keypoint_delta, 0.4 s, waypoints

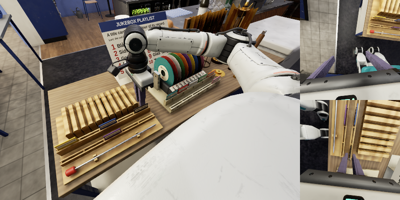R -40 402 350, 0 100 0, -52 0 85, 18. L -343 238 -109, 0 100 0, 68 0 74, 128. Base. Head -41 49. Camera 1300, 0 75 66, 100 0 0

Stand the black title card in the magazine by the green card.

R499543501500499499500499499 L500500500 B500500500 E500499
